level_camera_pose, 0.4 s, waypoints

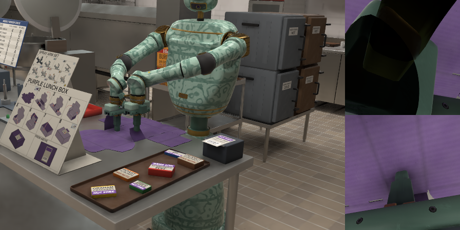R -232 584 1755, 1 100 -1, -68 0 -73, 0. L -134 550 1663, -1 100 0, 69 1 73, 0. Base. Camera 1498, 1 28 96, 100 -4 0
R442646689501600499432500427000 L467637666499600500569501573000 B500500500

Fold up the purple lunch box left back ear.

R442647689501600499432500427000 L463645669499600500569501573000
